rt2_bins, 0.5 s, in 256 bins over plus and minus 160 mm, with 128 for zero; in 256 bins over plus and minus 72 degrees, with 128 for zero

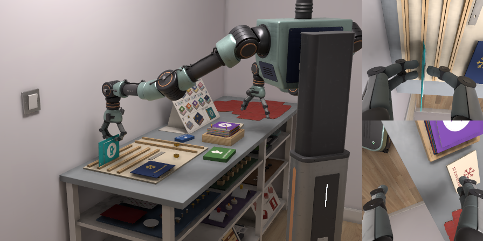R 622 -114 136, 10 3 -99, 91 41 10, 126, tips 0 -81 142, 12 79 144, -12 80 144. L 467 667 108, 3 2 -100, -73 -68 -3, 15, tips 0 16 130, 12 -15 131, -12 -16 131. Base. Camera -1505 1021 741, 91 -31 -26, -32 -95 0

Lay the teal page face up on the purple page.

0 128 128 128 128 128 128 0 128 128 128 128 128 128 128 128 128 128 128 128 128 128 128 245 128 124 128 128 132 128 128 132 128 128 128 128
